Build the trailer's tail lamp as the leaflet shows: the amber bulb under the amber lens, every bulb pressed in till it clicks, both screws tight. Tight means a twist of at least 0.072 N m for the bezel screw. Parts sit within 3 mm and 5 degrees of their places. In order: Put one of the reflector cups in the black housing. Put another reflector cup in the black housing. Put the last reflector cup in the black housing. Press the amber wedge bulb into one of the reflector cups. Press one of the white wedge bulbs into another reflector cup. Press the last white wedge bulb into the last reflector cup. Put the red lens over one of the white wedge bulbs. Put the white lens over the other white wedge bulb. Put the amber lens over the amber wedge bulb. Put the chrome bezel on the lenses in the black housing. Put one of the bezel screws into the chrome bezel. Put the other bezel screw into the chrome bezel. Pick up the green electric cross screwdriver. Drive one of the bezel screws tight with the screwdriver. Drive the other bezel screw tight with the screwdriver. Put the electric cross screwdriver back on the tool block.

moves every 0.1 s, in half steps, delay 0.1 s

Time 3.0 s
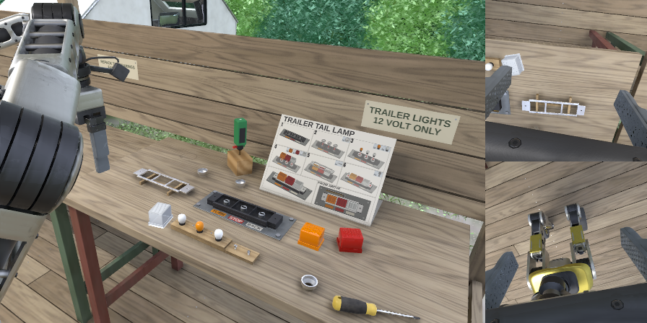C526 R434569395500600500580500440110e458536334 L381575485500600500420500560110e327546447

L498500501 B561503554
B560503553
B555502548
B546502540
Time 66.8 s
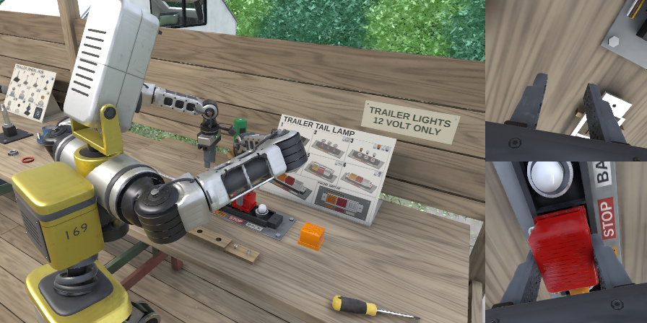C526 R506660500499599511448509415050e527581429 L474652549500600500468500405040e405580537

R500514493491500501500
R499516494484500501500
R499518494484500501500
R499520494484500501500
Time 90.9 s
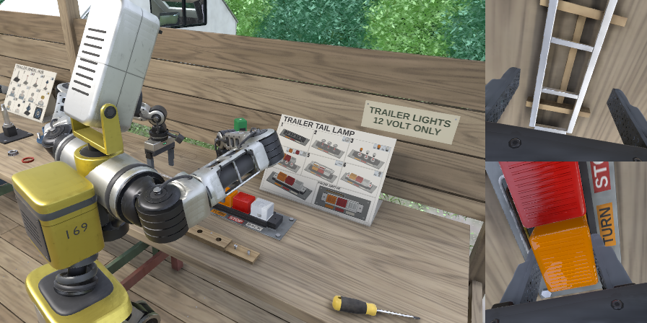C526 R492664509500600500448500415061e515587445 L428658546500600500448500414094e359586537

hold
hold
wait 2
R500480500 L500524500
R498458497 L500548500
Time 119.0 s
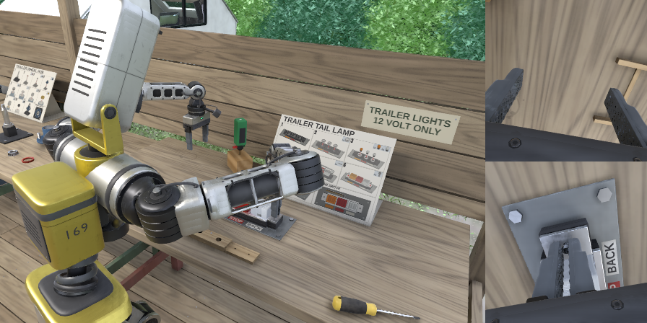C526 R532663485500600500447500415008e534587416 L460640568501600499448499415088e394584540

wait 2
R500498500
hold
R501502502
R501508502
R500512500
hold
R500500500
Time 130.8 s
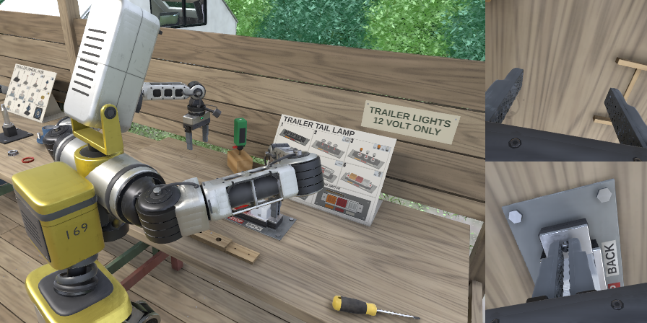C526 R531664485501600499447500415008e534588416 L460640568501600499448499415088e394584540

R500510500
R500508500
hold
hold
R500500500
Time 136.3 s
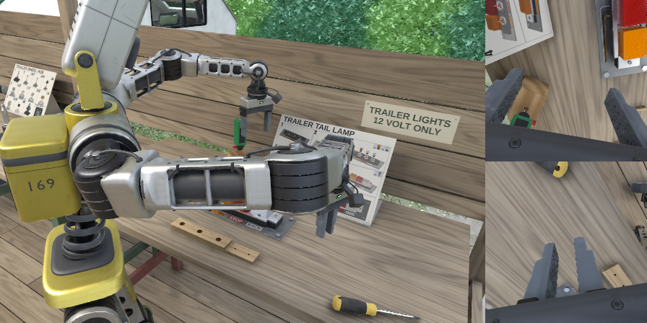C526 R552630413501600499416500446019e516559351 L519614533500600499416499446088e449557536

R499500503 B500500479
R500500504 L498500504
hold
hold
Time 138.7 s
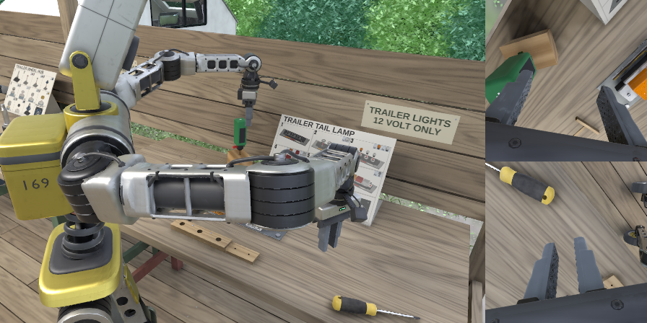C526 R552630407501600499413500450019e514559348 L509613565500600499497499400070e440559543

L481500545501464502500
L481498545501464502500
L483498544502466499500
L483498541502468499500
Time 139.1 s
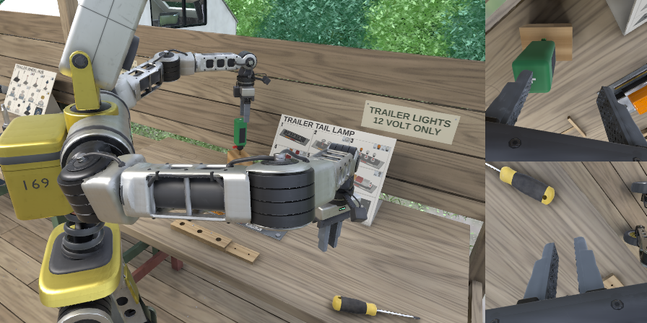C526 R552630407501600499413500450019e514559348 L505612574500600500523500403070e440560543

L486498535500474500500
L490498522500482500500
L496500512
hold
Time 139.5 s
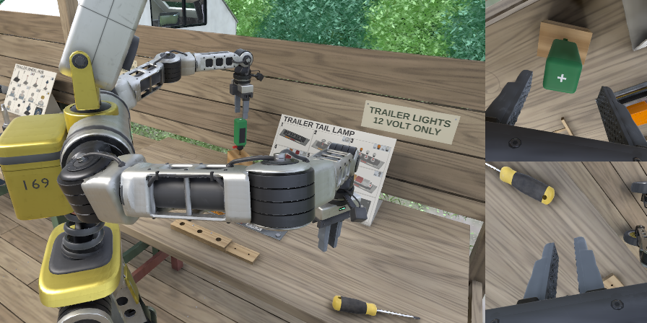C526 R552630407501600499413500450019e514559348 L502612581500600500539500408070e441560543

L500500500500500500500
hold
L500502500
L500520500
L500538500
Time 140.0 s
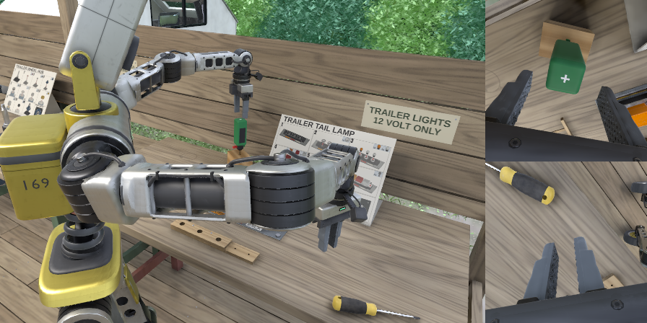C526 R552630407501600499413500450019e514559348 L502613581500600500540500408070e440561543

L500554500
L500562500e502518503
L500566500
L500564500
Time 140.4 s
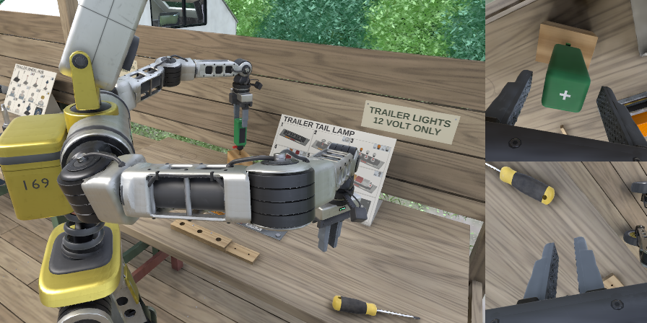C526 R552630407501600499413500450019e514559348 L502625581500600500540500408070e441565544

L500554500
L500540500
L500522500
hold
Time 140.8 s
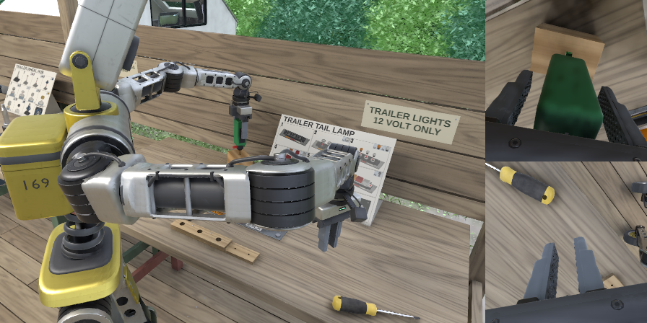C526 R552630407501600499413500450019e514559348 L502635581500600500540500408070e441569544

hold
L500498500500498500460
L500500500500498500460
L500500500500500500460
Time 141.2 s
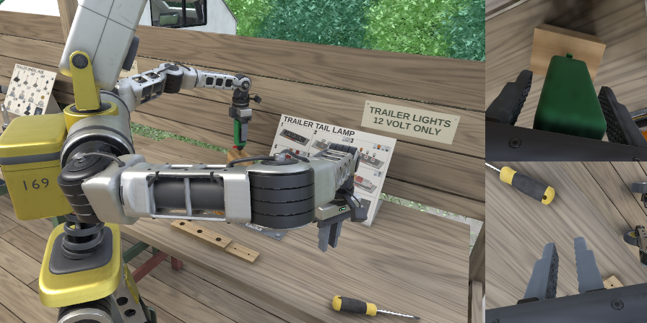C526 R552630407501600499413500450019e514559348 L502635581500600500540500409049e441569544

L500500500500500500460
hold
hold
L500478500
L500454500
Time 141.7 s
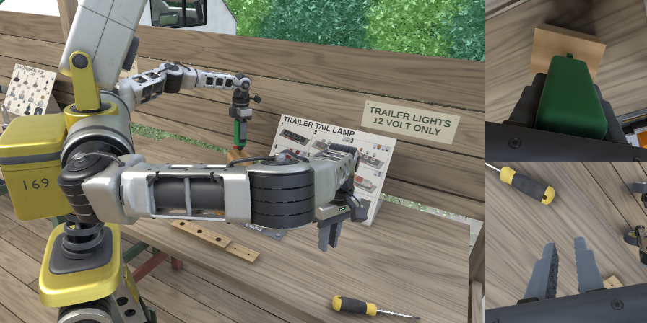C526 R552630407501600499413500450019e514559348 L502635581500600500540500409042e441569544

L502424499
L500410496
L494410480
L488424458
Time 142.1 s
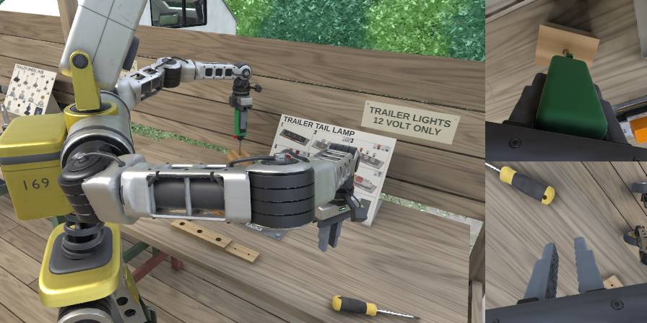C526 R552630407501600499413500450019e514559348 L502619581500600500541500409042e438561544

L478454431
L471484412
L467500405
L467500403e448498511
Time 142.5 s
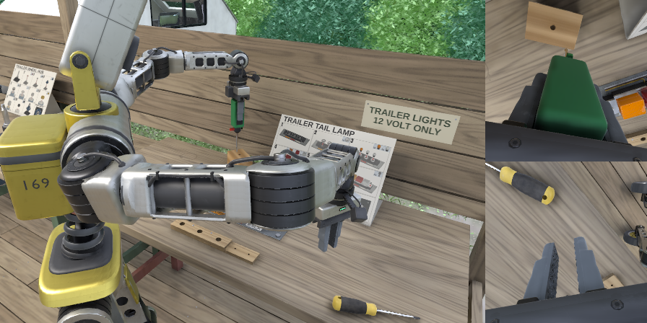C526 R552630407501600499413500450019e514559348 L497612565500600501540501409042e425559548

L469500401e459496507
L469498401e465500505
L467500403e476500503
L467500403
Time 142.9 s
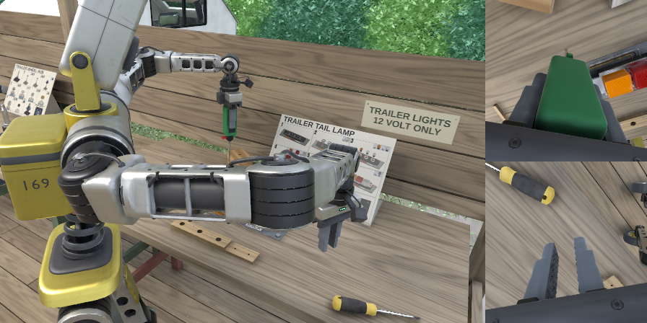C526 R552630407501600499413500450019e514559348 L490612545500600501540500409042e417558549

L469500401
L470500403
L471508409
L474516422
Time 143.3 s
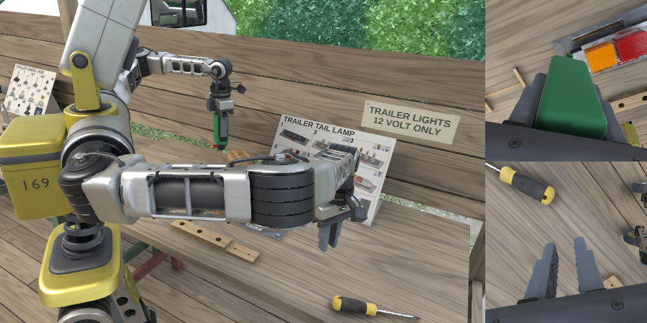C526 R552630407501600499413500450019e514559348 L483612524500600501540500409042e416558549

L484528451
L493534478
L499524494
hold
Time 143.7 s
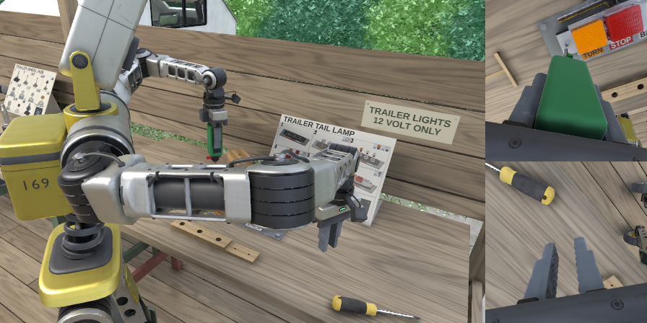C526 R552630407501600499413500450019e514559348 L480618516500600500540500409042e417560550

hold
hold
L500514500
L500532500
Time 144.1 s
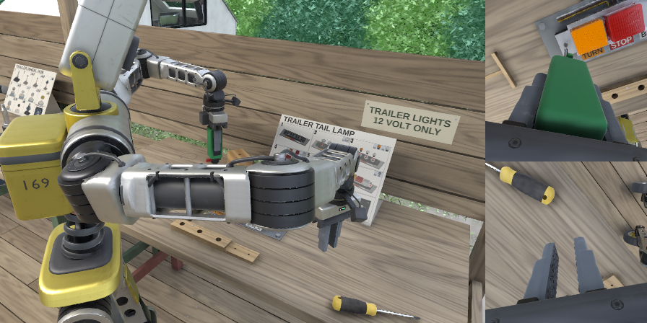C526 R552630407501600499413500450019e514559348 L481620515500600500540500409042e417560550

L497538499e504506500
L497530499e504504500
L500516500e500500500
hold
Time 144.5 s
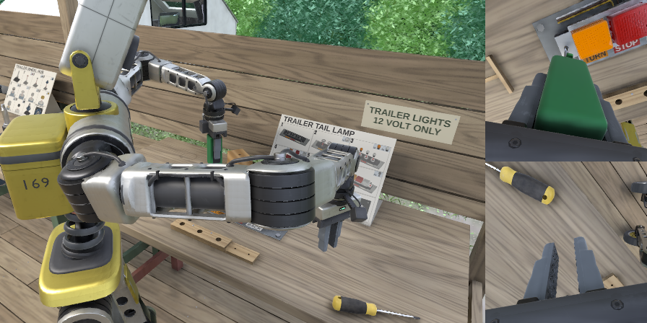C526 R552630407501600499413500451019e514559348 L480627515500600500541500409042e418561550

hold
hold
hold
L500504500
L500508500
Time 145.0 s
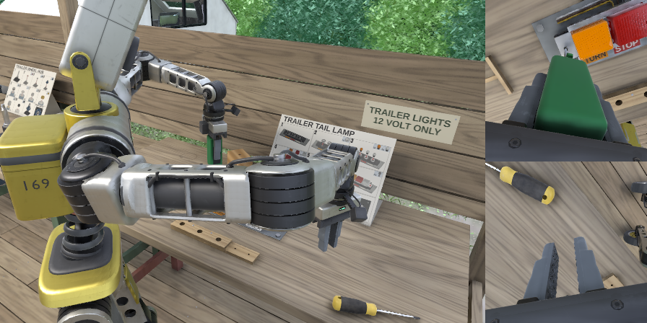C526 R552630407501600499413500450019e514559348 L480627515500600500540500409042e418561550

L500508500
L500510500
hold
L500512500
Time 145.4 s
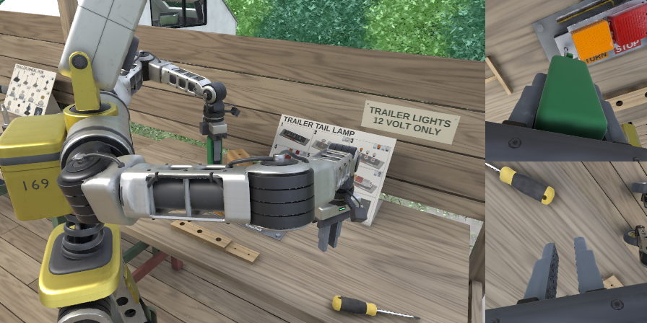C526 R552630407501600499413500450019e514559348 L480627515500600500540500409042e418561550

hold
L500514500
hold
hold
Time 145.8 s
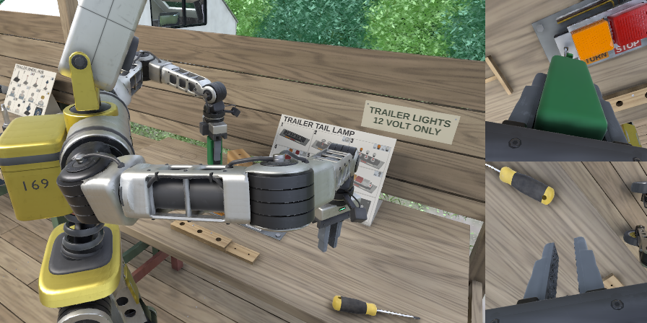C526 R552630407501600499413500450019e514559348 L480627515500600500541501409042e418561550

hold
R501500502
hold
hold
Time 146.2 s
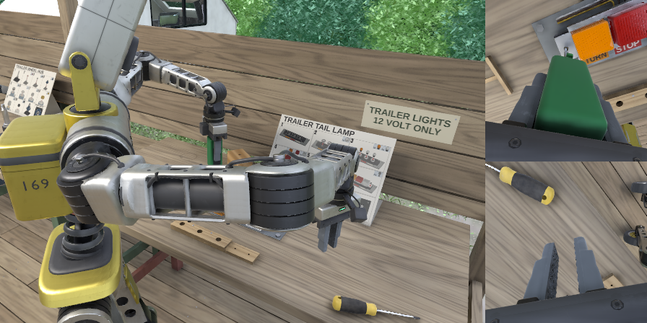C526 R552630407501600499413500450019e514559348 L480627515500600500541501409042e418561550

hold
hold
hold
L500514500
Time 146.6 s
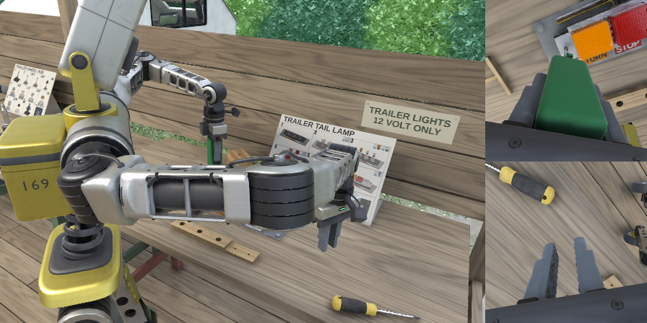C526 R552630407501600499413500450019e514559348 L480628515500600500540500409042e418561550

hold
hold
hold
hold
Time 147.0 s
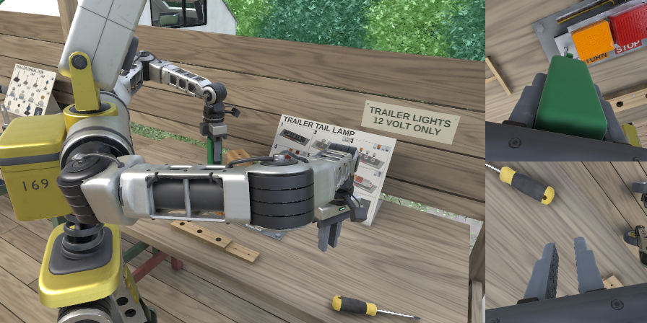C526 R552630407501600499413500450019e514559348 L480628515500600501541501409042e418561550

hold
hold
hold
L498514501
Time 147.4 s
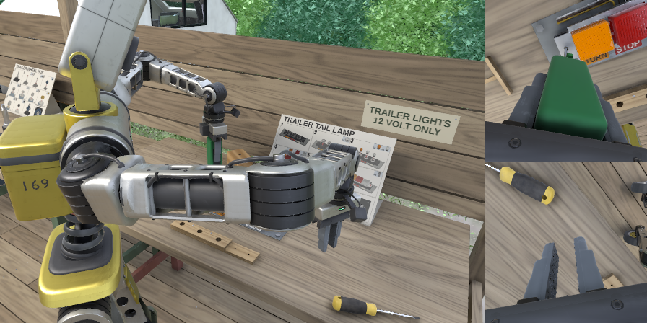C526 R552630407501600499413500450019e514559348 L480628515500600501540501409042e418561550

hold
hold
hold
hold
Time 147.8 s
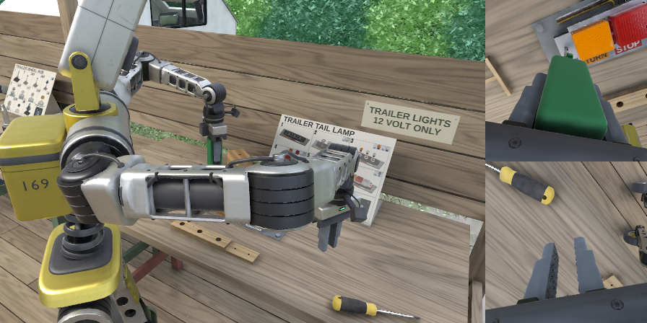C526 R552630407501600499413500450019e514559348 L480628515500600500540500409042e418561550

hold
L500514500
hold
hold
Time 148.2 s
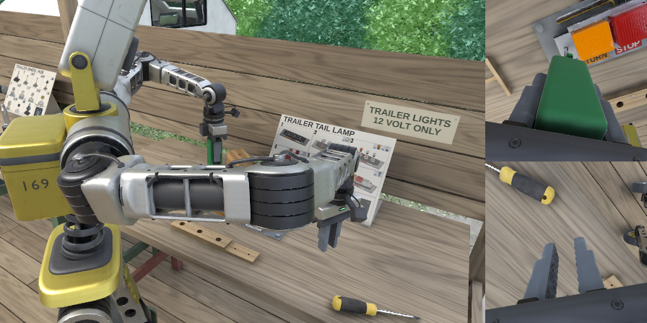C526 R552630407501600499413500450019e514559348 L480628515500600500541500409042e418561550

hold
hold
hold
hold
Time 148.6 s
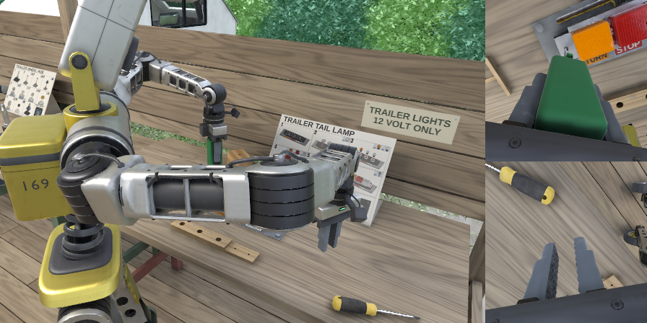C526 R552630407501600499413500450019e514559348 L480628515500600500541500409042e418561550

hold
hold
hold
hold
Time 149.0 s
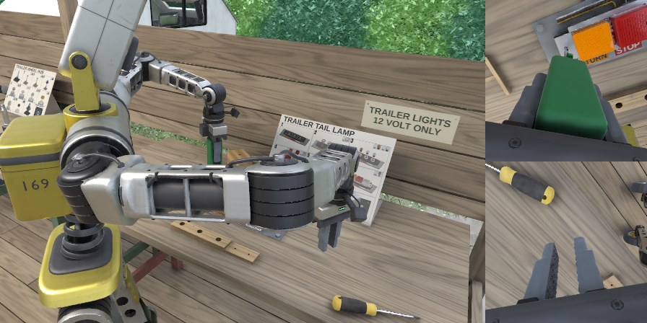C526 R552630407501600499413500450019e514559348 L480628515500600500543500409042e418562550

hold
L500512500
hold
L500512500500506500500
hold
L500514500
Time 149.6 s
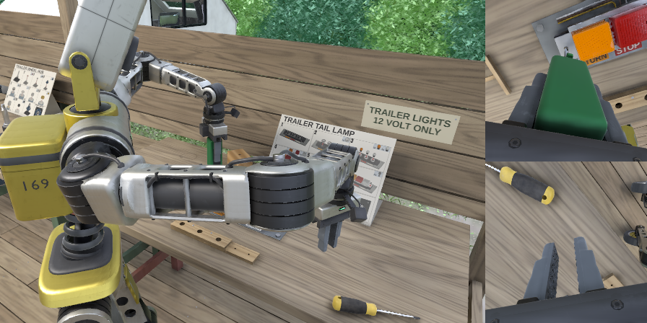C526 R552630407501600499413500450019e514559348 L480628515500600500542500409042e418561550

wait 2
L500490500
L503466498
L519434488
L538404474
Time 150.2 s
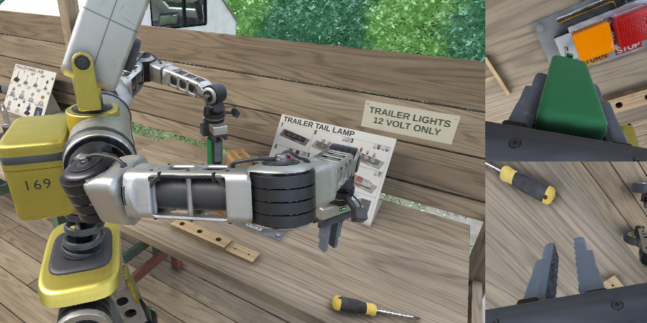C526 R552630408501600498413500450019e514559348 L482625515500600500541500409042e419561549

L558418457
L578470451e589460468
L587492448e598470460
L587494443e594480455
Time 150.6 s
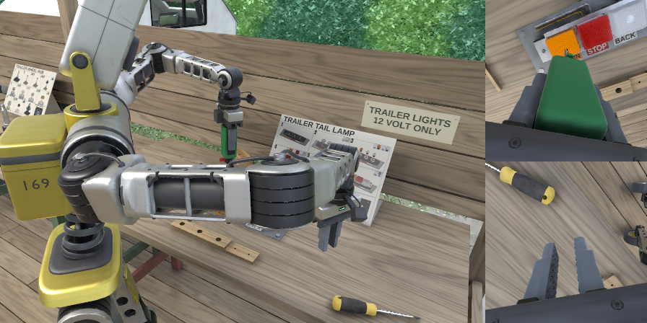C526 R552630407501600499413500450019e514559348 L497614505499600500540501408042e436552543

L586494441e589486449
L587494443
L588494445
L587494443
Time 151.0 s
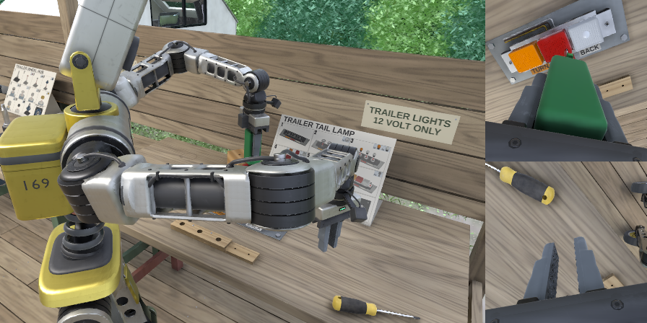C526 R552630407501600499413500450019e514559348 L518612491499600500540500408042e455550531

L580502447499500498500
L571510455
L545526474
L521534489
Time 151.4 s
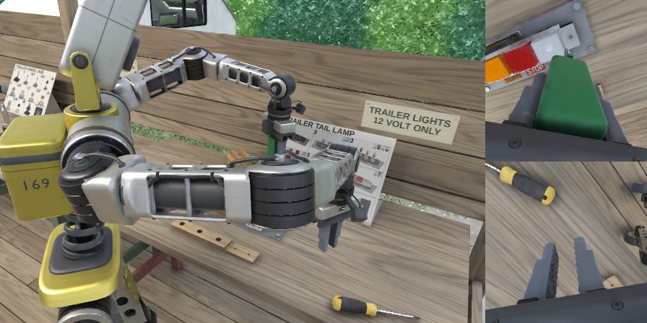C526 R552630407501600499413500450019e514559348 L530615483500600500540500408042e468553519

L504524500
hold
hold
hold
L503516505
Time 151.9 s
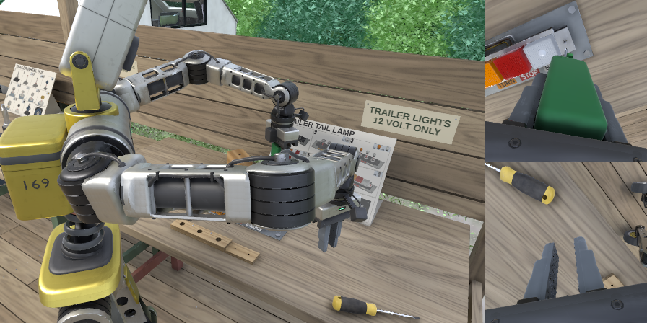C526 R552630407501600499413500450019e514559348 L531618483500600500540500408042e468554519

L506534510
L504542510
L502534503
L500518500
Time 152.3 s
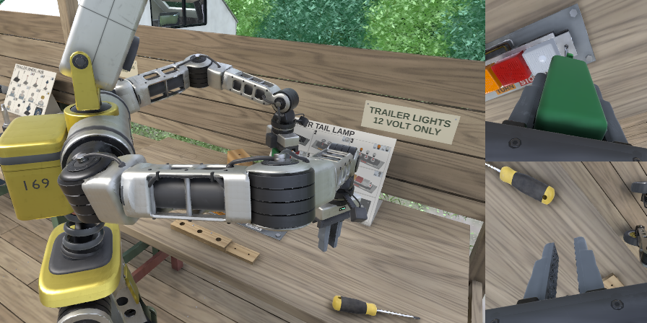C526 R552630407501600499413500450019e514559348 L532625485500600500540500408042e469558519

hold
hold
L500498500
L500504500
L500508500
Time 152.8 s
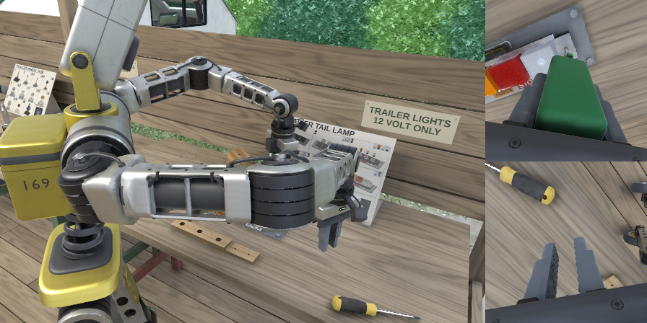C526 R552630407501600499413500450019e514559348 L532627484500600500540500408042e469559519

L500510500
L500512500
L500516500
hold
